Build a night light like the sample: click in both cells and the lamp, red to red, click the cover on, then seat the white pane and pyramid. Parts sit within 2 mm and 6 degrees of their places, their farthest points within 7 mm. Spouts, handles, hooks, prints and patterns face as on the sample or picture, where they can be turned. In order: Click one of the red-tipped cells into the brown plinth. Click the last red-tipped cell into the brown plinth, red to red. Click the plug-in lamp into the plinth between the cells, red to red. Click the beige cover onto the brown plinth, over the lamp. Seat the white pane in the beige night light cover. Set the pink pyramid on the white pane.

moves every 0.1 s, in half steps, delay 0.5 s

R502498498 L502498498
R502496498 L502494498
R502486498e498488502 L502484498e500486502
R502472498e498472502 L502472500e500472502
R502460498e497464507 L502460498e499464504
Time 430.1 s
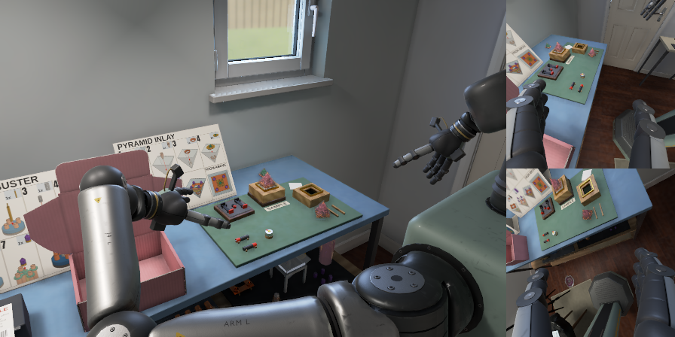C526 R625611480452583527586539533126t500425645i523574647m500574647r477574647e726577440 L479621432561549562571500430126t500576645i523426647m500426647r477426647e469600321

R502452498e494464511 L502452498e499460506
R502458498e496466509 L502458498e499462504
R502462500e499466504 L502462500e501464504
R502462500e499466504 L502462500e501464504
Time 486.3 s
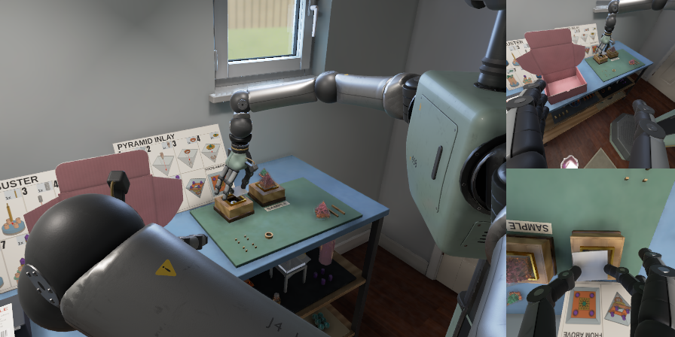C526 R493659531499600501420499440034t500476645i523578645m500528647r477577645e564566526 L470583355499549587600500501126t500576645i523426647m500426647r477426647e542562269

hold
hold
hold
hold
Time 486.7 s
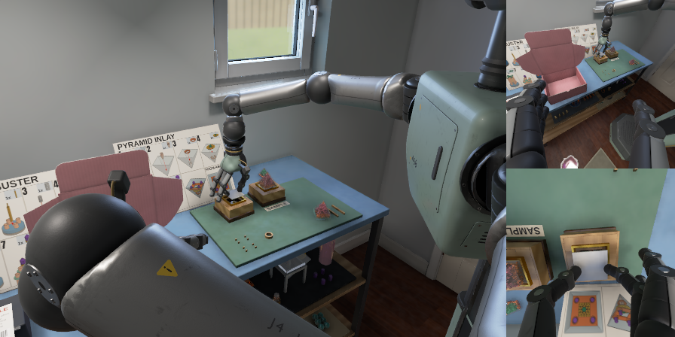C526 R492660531499600500418500442034t500476645i523578645m500528647r477577645e562565525 L470583355499549587600500501126t500576645i523426647m500426647r477426647e542562269

hold
R504506499498500500500
R502514500496500501500
R502516500
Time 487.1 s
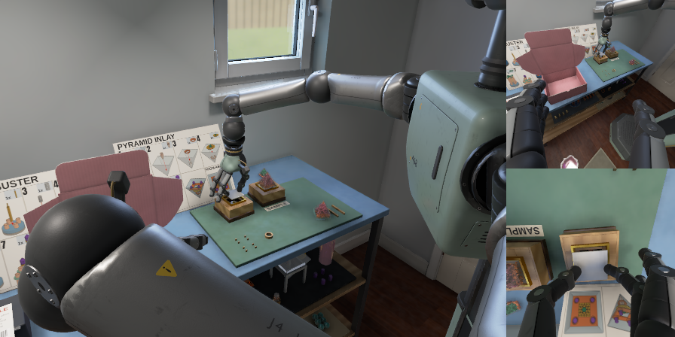C526 R492660531499600500418499442034t500476645i523578645m500528647r477577645e562565525 L470583355499549587600500501126t500576645i523426647m500426647r477426647e542562269

R502512500
R502510500
R504510499
hold
hold
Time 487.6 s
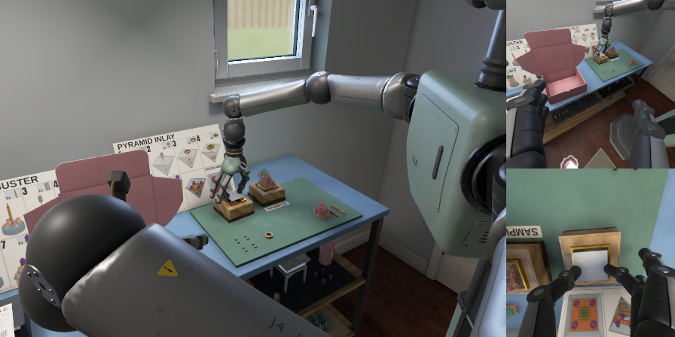C526 R492663531499600499418498442034t500476645i523578645m500528647r477577645e561566525 L470583355499549587600500501126t500576645i523426647m500426647r477426647e542562269

hold
Rt500509497i500502499m500484496r500503499
R504498499t500497499i500511494m500496498r500511494
R504496499t500484500i500517490m500509500r500516491
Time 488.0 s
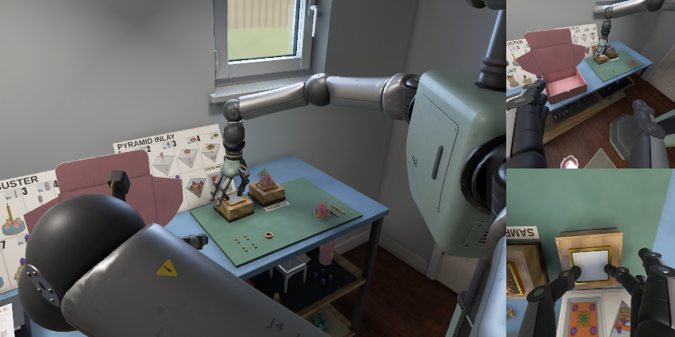C526 R492665531499600499418498442034t500477645i523578645m500528647r477577645e561567524 L470583355499549587600500501126t500576645i523426647m500426647r477426647e542562269

R502494500t500480500i500519488m500514500r500518489
R504484501t500478500i500516489m500515500r500517489
R506476501502502502500i500510492m500509500
R514468499507510507500t500494500r500506495
R528468497513518514500
R544474497519528523500
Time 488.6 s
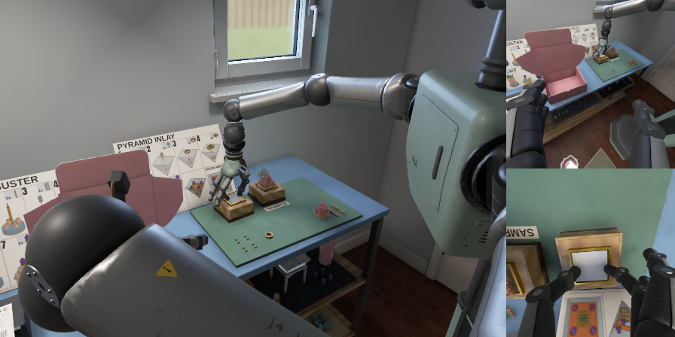C526 R491664531499600499418498442047t500469645i523592637m500534647r477592638e561567524 L470583355499549587600500501126t500576645i523426647m500426647r477426647e542562269

R556482495520538529500
R570488492518546537500
R578492491513552544500
R590498490504558550500
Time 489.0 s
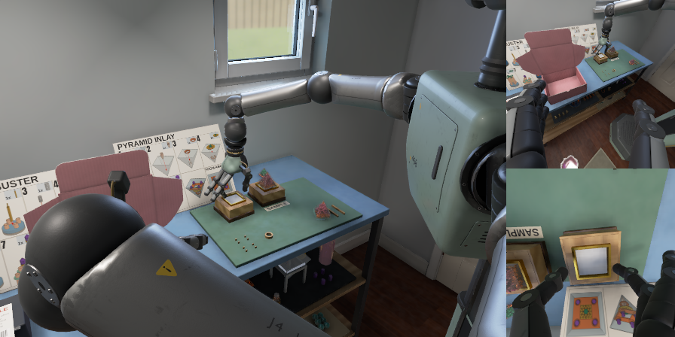C526 R493660531496600503416498447069t500455645i523602630m500542647r477602630e569564530 L470583355499549587600500501126t500576645i523426647m500426647r477426647e542562269

R594500490496558552500
R586500491491552547500
R576502493486544542500
R564504495483536536500
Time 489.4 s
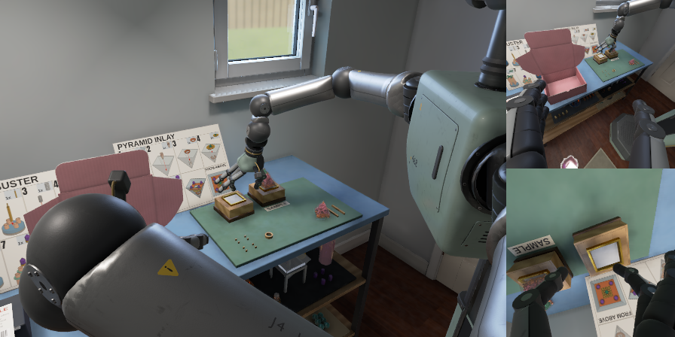C526 R508656531473593524405478478069t500456645i523602629m500542647r477603629e593563539 L470583355499549587600500501126t500576645i523426647m500426647r477426647e542562269

R558504497482530532500e576476491
R554504495479528529500
R552504496475528529500
R558506497471528530500
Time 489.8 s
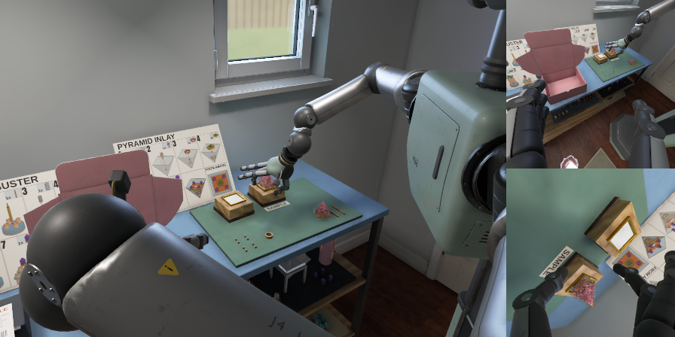C526 R524656530455583533415449513069t500456645i523602629m500542647r477603629e617559541 L470583355499549587600500501126t500576645i523426647m500426647r477426647e542562269

R567506497465530531500
R579508499452536534500e546472485
R594512500438540537500e551474480
R598516501429540534500e538470484
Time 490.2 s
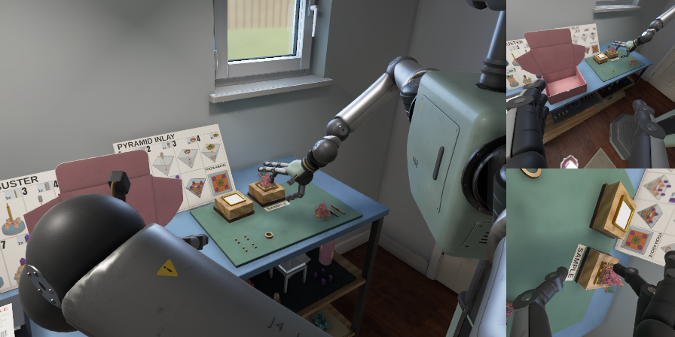C526 R538657529444576533438435543069t500456645i523602629m500542647r477603629e632553539 L470583355499549587600500501126t500576645i523426647m500426647r477426647e542563269

R594522500424536527500e503476495
R577524499430528516500e482484504
R555524497443518509500
R535522499462512505500
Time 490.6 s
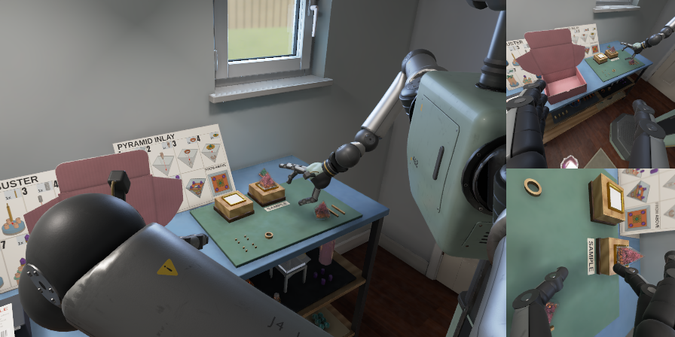C526 R555660528433570524469445578069t500456645i523602629m500542647r477603629e642547535 L470583355499549587600500501126t500576645i523426647m500426647r477426647e542562270

R520518500482506502500
R510510498492502500500
hold
R502500498
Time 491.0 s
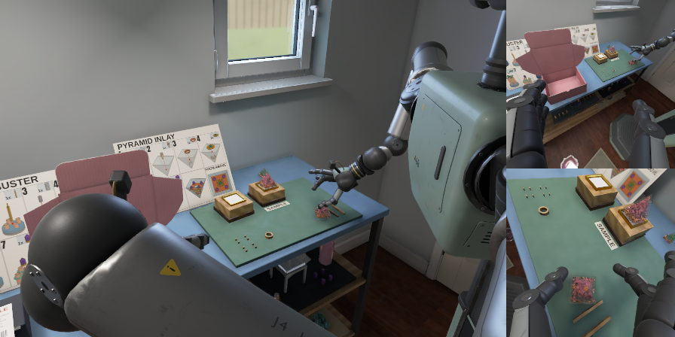C526 R572665528426567503494488599069t500456645i523602629m500542647r477603629e642544535 L470583355499549587600500501126t500576645i523426647m500426647r477426647e542563270

hold
hold
hold
R500516502t500503500m500497500
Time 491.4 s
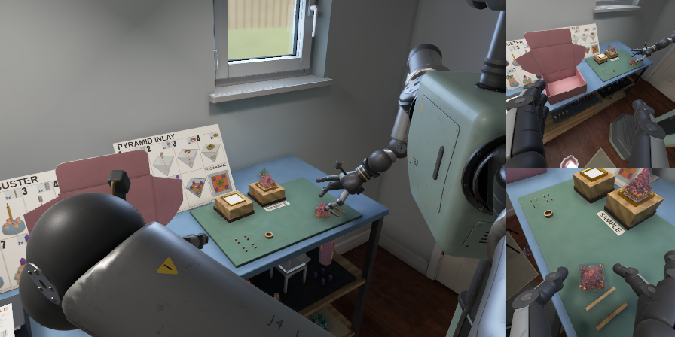C526 R574667528426567499497498600069t500456645i523602629m500542647r477603629e640545536 L470583355499549587600500501126t500576645i523426647m500426647r477426647e542563270

R501532504502498502500t500505500m500495500e458534516
R500540502e447542519
R502540502t500505500m500495500e452544514
R500532500t500505500m500495500
R502520500t500505500m500495500
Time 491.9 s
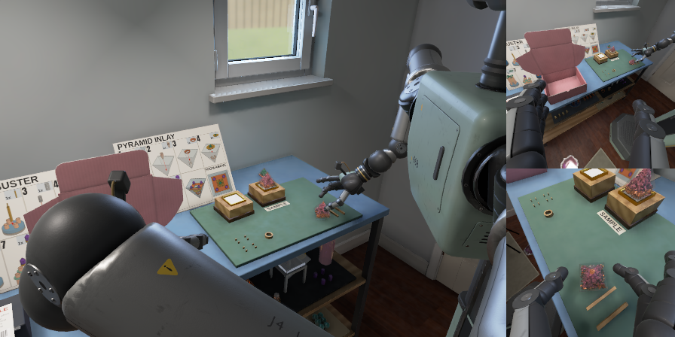C526 R574669528426567499497497600068t500456645i523602629m500542647r477603629e639547536 L470583355499549587600500501126t500576645i523426647m500426647r477426647e542563270

R504510497t500505500m500495500
R504504497t500505500m500495500
Rt500505500m500499500
R502500500t500506499i500500501m500490498r500499501
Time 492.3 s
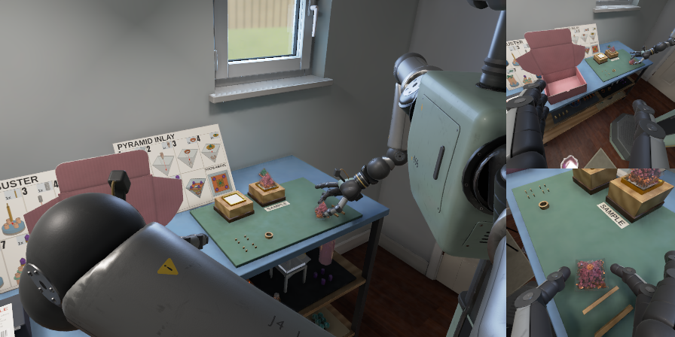C526 R574677528425567499495497600057t500461645i523602629m500536647r477603629e629556540 L470583355499549587600500501126t500576645i523426647m500426647r477426647e542562270

Rt500512497i500498502m500480495r500496503
Rt500517495i500494505m500471491r500493506
R502498500i500494505r500493505
R502488498502500500500t500518495i500494505m500472491r500494505
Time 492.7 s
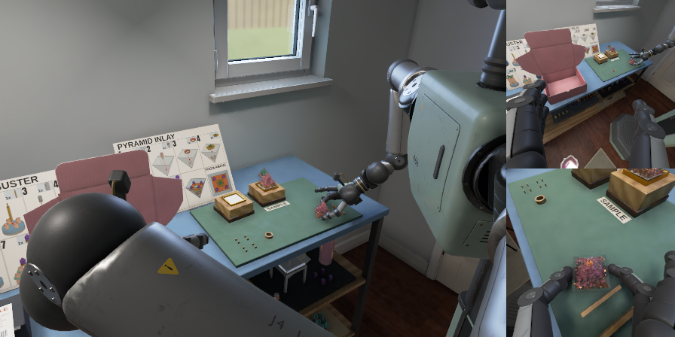C526 R574679528425567499496496600051t500465645i523602629m500534647r477603629e628557540 L470583355499549587600500501126t500576645i523426647m500426647r477426647e542562270

R495476495504502499500i500494505r500494505e506478499 Le498502502
R475466487514502497500i500493505r500493504e505472497
R452462475524500495500i500493505r500494504
R422456469531498494500i500493504
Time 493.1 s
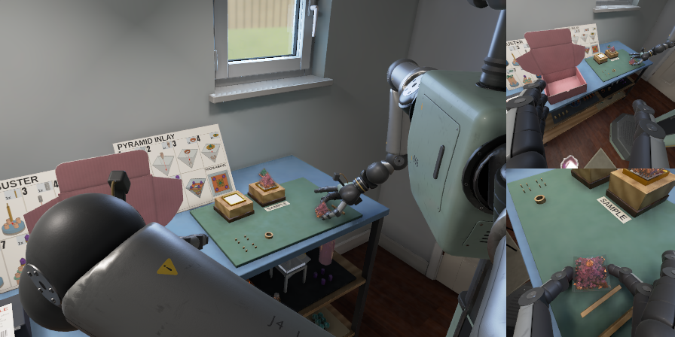C526 R574678528426567499496496600048t500466645i523598633m500532646r477596635e628557540 L470583355499549587600500501126t500576645i523426647m500426647r477426647e542562270

R404456468535494491500i500493504
R388458471533490489500i500493504
R385464478524486489500i500493504
R389468487515482491500
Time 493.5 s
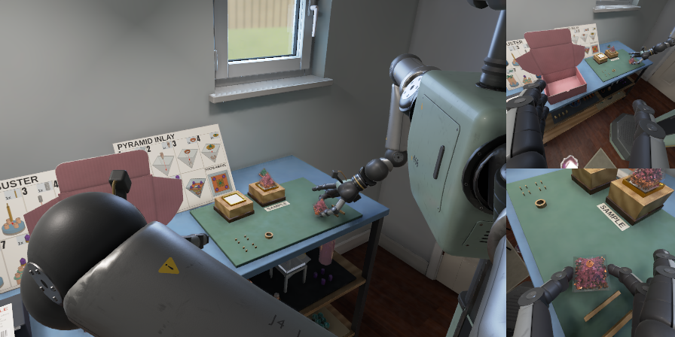C526 R566672525428568508496484599048t500466645i523590639m500532646r477586642e630552539 L470583355499549587600500501126t500576645i523426647m500426647r477426647e542563270

R396472498506480491500
R394474509498478492500i500497501
R393478517491474494500
R395484525482472493500
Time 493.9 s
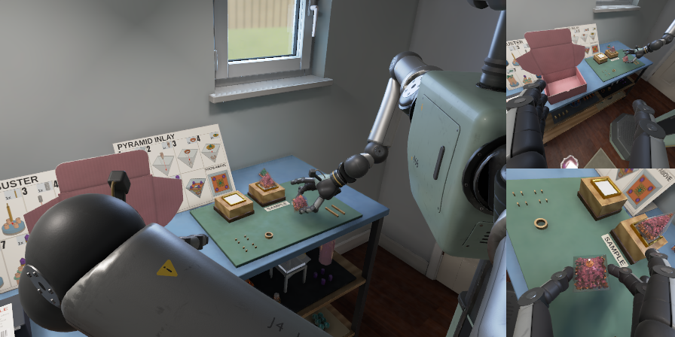C526 R542664520432571518486464592048t500466645i523582643m500532646r477584643e628553540 L470583355499549587600500501126t500576645i523426647m500426647r477426647e542563270

R398488530476470494500
R411492532471470500500
R425496531470472502500
R439502531470476504500
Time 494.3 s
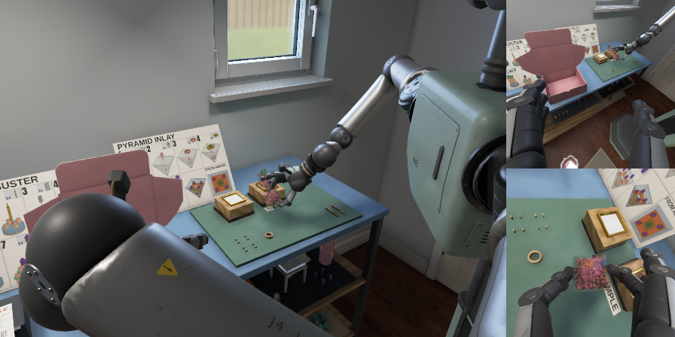C526 R521659521433574506471466589048t500466645i523579645m500532646r477584643e623556541 L470583355499549587600500501126t500576645i523426647m500426647r477426647e542563270

R451506528473480505500
R471510518482488504500
R485510509490494502500
R496506503
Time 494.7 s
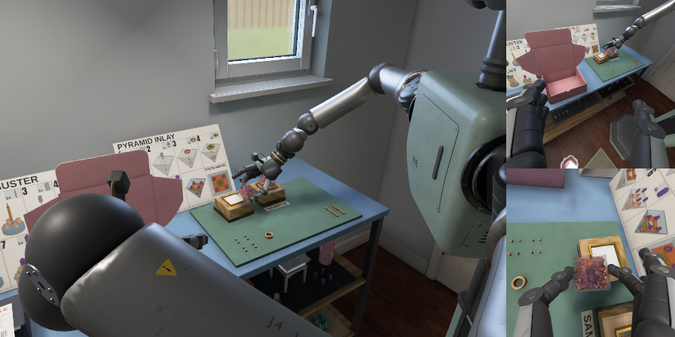C526 R501658528436574477451484586048t500466645i523578645m500532646r477584643e611563541 L470583355499549587600500501126t500576645i523426647m500426647r477426647e542563269

R500502500498500502500
hold
R504498499500500500500
R502496500
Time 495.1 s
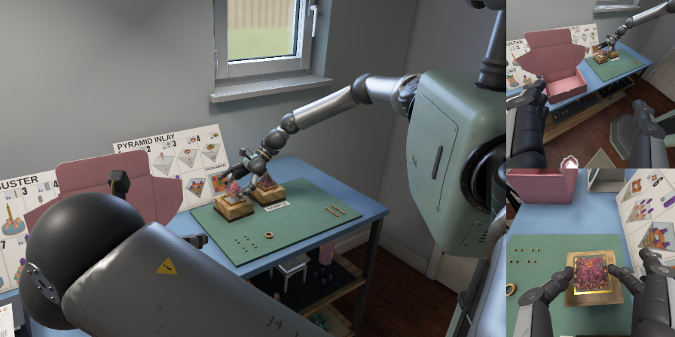C526 R493660532438567459442496581048t500466645i523578645m500532646r477584643e601570540 L470583355499549587600500501126t500576645i523426647m500426647r477426647e542563269

hold
hold
hold
R502504498
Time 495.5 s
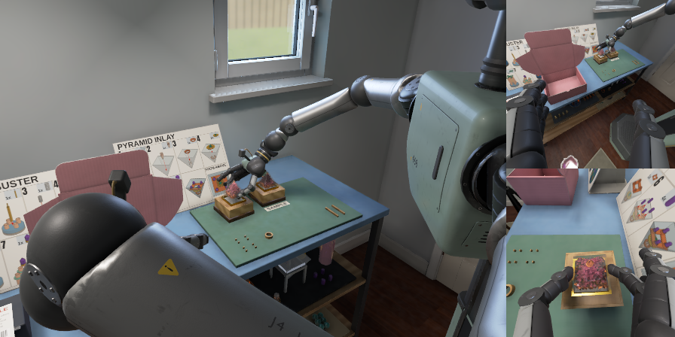C526 R493661532438567459442496581048t500466645i523578645m500532646r477584643e601571539 L470583355499549587600500501126t500576645i523426647m500426647r477426647e542563269

R501510496500502500500
R501512496e489502498
R502510498
R502508500
R504508499
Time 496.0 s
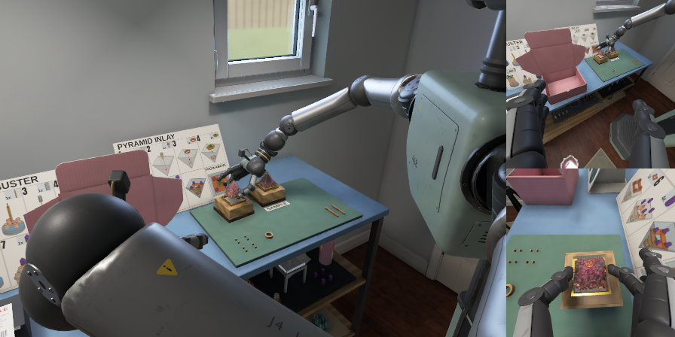C526 R492662532438567459442496581048t500466645i523578645m500532646r477584643e600571539 L470583355499549587600500501126t500576645i523426647m500426647r477426647e542563269

R504504499
hold
hold
Rt500509498m500485497r500502499
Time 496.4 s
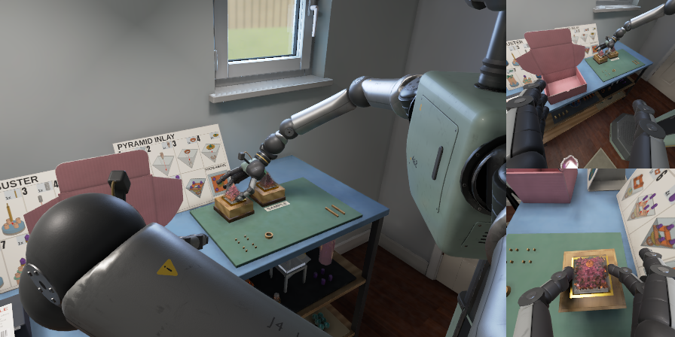C526 R492665532437567459443496582048t500466645i523578645m500532646r477584643e599572539 L470583355499549587600500501126t500576645i523426647m500426647r477426647e542563269

R502498498t500499500m500499500r500501500
R502496498m500501500
R502494498
R502484500t500499500m500501500r500499500
R502470500t500499500i500502499r500501500
R508450500t500495500i500506497m500504500r500503498
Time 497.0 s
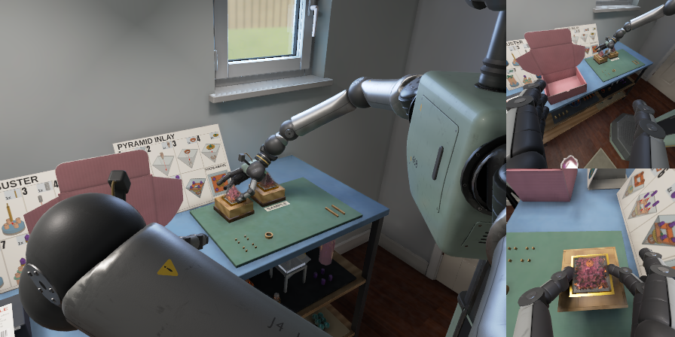C526 R492665532437567459443496582049t500466645i523578645m500533647r477585643e599572539 L470583355499549587600500501126t500576645i523426647m500426647r477426647e542563269

R518430500t500492500i500513493m500507500r500511493
R541414500t500489500i500514492m500510500r500511492
R561410500t500488500i500513491m500512500r500510493
R567426501t500487500i500512491m500512500r500505496
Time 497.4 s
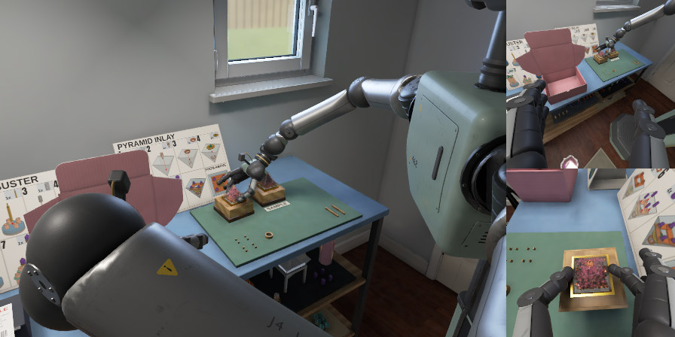C526 R492662532437567459443496582052t500464645i523579645m500534647r477584643e600571539 L470583355499549587600500501126t500576645i523426647m500426647r477426647e542563269

R564444502t500487500i500509493m500512500r500505496
R543464500t500491500
R522478500i500503497r500504497
R508488500r500504497
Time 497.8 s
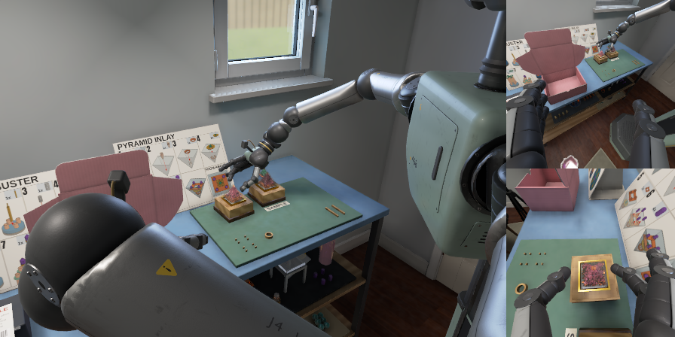C526 R498648532437567460443496582067t500457645i523591638m500542647r477593637e613561541 L470583355499549587600500501126t500576645i523426647m500426647r477426647e542563269

R504492499i500502499r500504497
Rr500504496
hold
hold
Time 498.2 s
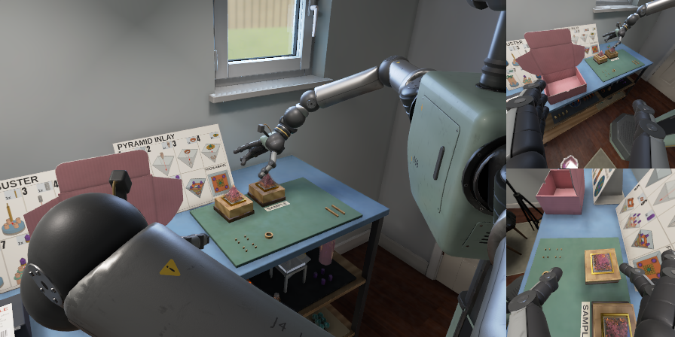C526 R510636533437567460443496582093t500444645i523601630m500555647r477597634e622554541 L470583355499549587600500501126t500576645i523426647m500426647r477426647e542563270

hold
hold
hold
hold
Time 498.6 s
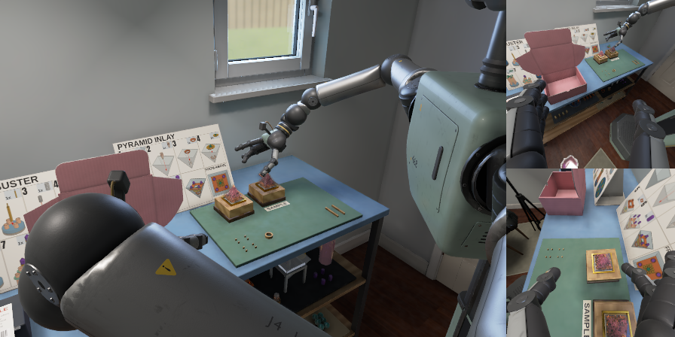C526 R510636533437567459443496582094t500443645i523603629m500555647r477601631e623554541 L470583355499549587600500501126t500576645i523426647m500426647r477426647e542563270

hold
hold
hold
hold
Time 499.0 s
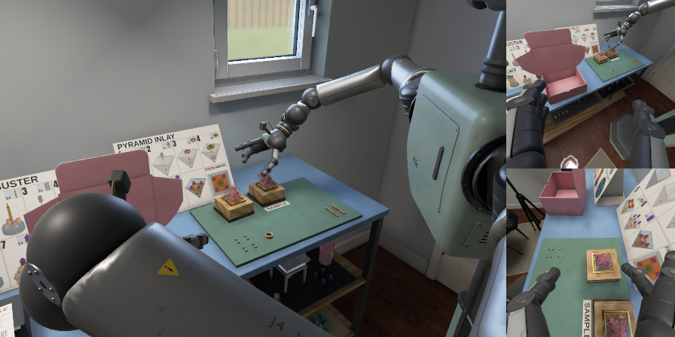C526 R510636533437567459443496582094t500443645i523603629m500555647r477602629e623554541 L470583355499549587600500501126t500576645i523426647m500426647r477426647e542563270

hold
hold
hold
hold
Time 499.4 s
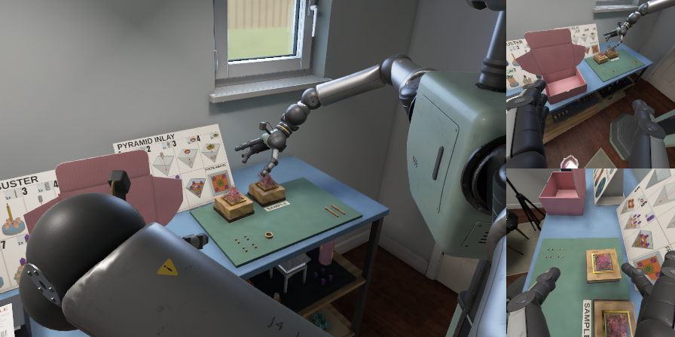C526 R510636533437567459443496582094t500443645i523603629m500555647r477602629e623554541 L470583355499549587600500501126t500576645i523426647m500426647r477426647e542563270

done
